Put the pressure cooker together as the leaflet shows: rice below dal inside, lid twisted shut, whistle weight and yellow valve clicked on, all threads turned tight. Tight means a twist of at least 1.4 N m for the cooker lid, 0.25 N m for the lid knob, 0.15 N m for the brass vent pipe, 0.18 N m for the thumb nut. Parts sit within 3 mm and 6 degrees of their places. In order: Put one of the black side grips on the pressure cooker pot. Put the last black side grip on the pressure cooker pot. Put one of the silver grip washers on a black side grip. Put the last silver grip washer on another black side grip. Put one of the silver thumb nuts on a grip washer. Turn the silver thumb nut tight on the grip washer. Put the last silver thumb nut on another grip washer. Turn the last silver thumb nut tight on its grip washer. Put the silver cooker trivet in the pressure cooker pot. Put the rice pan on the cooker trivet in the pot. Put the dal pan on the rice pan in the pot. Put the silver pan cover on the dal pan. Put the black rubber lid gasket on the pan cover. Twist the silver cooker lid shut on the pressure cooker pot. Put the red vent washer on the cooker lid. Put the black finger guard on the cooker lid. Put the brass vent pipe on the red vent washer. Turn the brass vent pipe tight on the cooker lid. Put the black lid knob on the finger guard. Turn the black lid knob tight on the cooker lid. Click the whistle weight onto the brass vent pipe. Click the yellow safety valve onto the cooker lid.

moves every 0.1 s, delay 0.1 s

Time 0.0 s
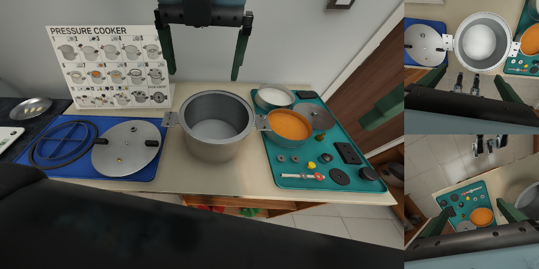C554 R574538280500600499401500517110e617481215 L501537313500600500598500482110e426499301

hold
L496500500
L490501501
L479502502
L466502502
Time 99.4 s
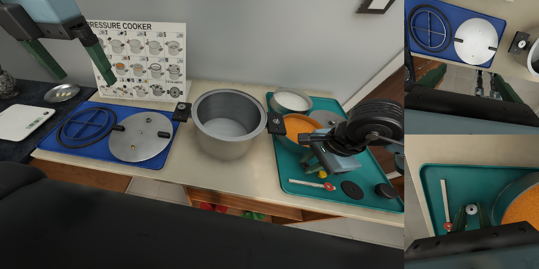C554 R584605295500600500491500600024e638549240 L439542317500600500598500482110e376517282

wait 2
R500492500
R500483500
R498468502500498500500e499486504
R496457505500494500500e497482509
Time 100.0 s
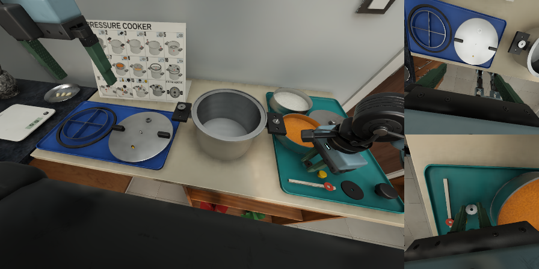C554 R584600295500600500491500600024e638548240 L439542317500600500598500482110e376517282

R489455513500483500500e492481519
R481460520499472499500e485484531
R474460529500463499500
R469461532500457499500
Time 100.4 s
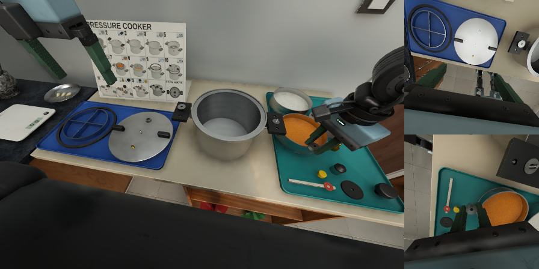C554 R578581301500600500461500592024e634540248 L439542317500600500598500482110e376517282

R468466534500454500500
R469475533500455500500e469478535
R472485529500460500500e473481527
R476491525501465500500e475488523
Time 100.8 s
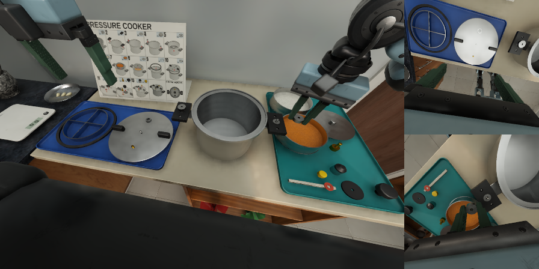C554 R564568315500600499413500549024e622533265 L439542317500600500598500482110e376517282

R484497518501475500500e483499516
R491499511501486500500e490500509
R496501504500493500500
R498500502500496500500
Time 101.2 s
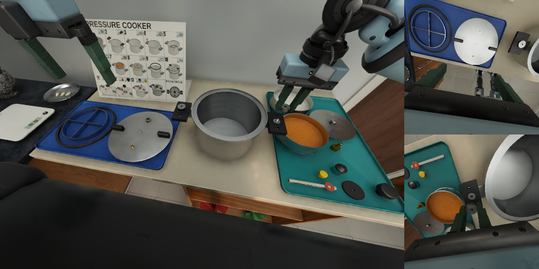C554 R558566322500600500402500519024e614530272 L439542317500600500598500482110e376517282

hold
hold
hold
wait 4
R499505496
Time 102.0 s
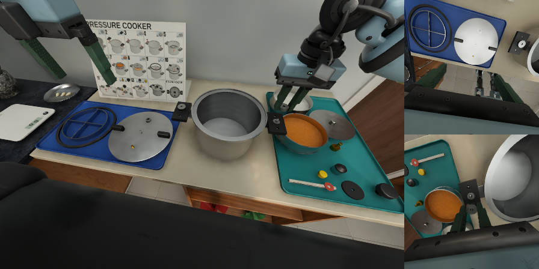C554 R558567322500600500401500517024e614530272 L439542317500600500598500482110e376517282

R498511493
R499514493
R499513494
R499511497
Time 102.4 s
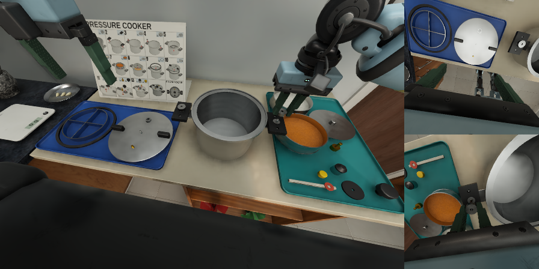C554 R557570320500600500401500517024e615532272 L439542317500600500598500482110e376517282

R500508499
R500505500
R500503500
hold
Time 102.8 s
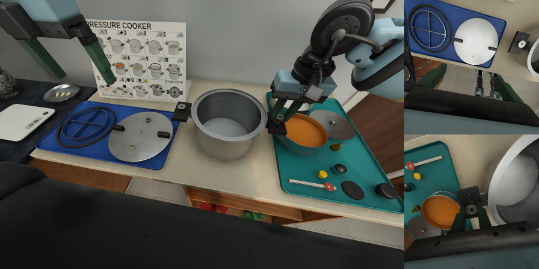C554 R557574319500600500401500517024e616534271 L439542317500600500598500482110e376517282

hold
hold
R500502500
R500504500500504500500
R500503500500525500500
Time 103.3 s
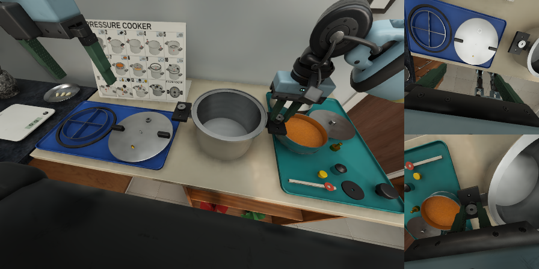C554 R557575319500600500401500517024e616534271 L439542317500600500598500482110e376517282

R501502500500547500500
R501502500500558500500e502497498
R501502500500560501500
R501502499500561501500
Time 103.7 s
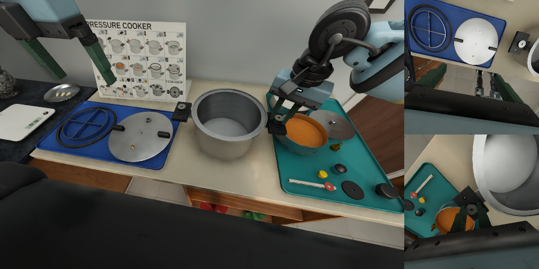C554 R557575319500600500426500567024e616534271 L439542317500600500598500482110e376517282

R501502499500561501500e501495498
R501502499500561500500
R501502499500560500500
R501502499500560500500
